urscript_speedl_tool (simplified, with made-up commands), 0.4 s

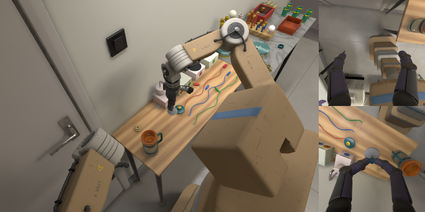R 25 785 611, 0 100 1, -32 1 -95, 8, tips 0 -12 145, 0 12 146. L -188 708 231, 0 100 0, 56 0 83, 126, tips 0 75 146, 0 -74 147. Base. Camera 985, -4 79 61, 100 5 0

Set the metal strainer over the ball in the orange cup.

right: speedl(in_tool([-0.079, 0.216, -0.047, 0.00, 0.00, 0.00]), a=5)
right: rq_move(255)
right: set_thumb([0.000, 0.000, 0.000])
right: set_index([0.000, 0.000, 0.000])
left: speedl(in_tool([0.000, -0.001, 0.000, 0.00, 0.00, 0.00]), a=5)
left: rq_move(0)
left: set_thumb([0.000, 0.000, 0.000])
left: set_index([0.000, 0.000, 0.000])
set_base([0.000, 0.000, 0.000])
